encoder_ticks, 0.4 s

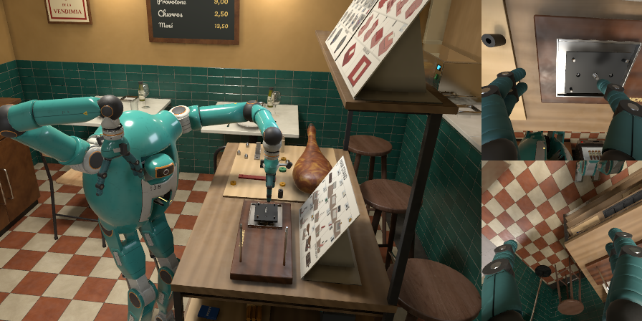R joints 16 130 23 113 137 -95 -53, 301 -321 1194, 0 0 -100, 0 100 0, 126, tips 0 -75 146, 12 74 147, -12 74 147. L joints 96 61 -76 88 -82 88 -14, 526 215 992, 1 -2 -100, 48 -88 2, 102, tips 0 61 146, 12 -59 147, -12 -59 147. Torso joints 471. Base. Camera 1212 -988 1767, -51 75 -42, 82 57 1
2227,3525,2312,3339,3603,970,1446,126,0,-75,146,12,74,147,-12,74,147,3145,2745,1187,3053,1119,3045,1892,102,0,61,146,12,-59,147,-12,-59,147,471,0,0,2048

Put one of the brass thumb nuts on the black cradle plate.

2225,3526,2312,3339,3603,972,1446,126,0,-75,146,12,74,147,-12,74,147,3088,2946,1192,3160,1142,3025,1748,75,0,50,146,12,-39,147,-12,-41,147,472,0,0,2048
